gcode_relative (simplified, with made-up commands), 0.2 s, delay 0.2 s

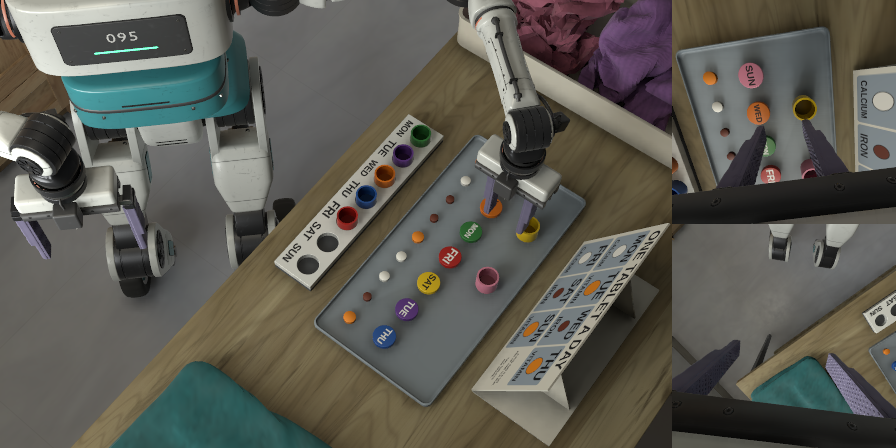R 465 -57 282, 0 0 -100, 0 100 0, 128. L 373 590 62, 0 -1 -100, 70 71 -1, 54. Base. Camera 1179 257 1562, -48 3 -88, 11 99 -3

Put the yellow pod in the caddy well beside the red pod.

T2 G91 G1 X1.1 Y6.9 Z0.0
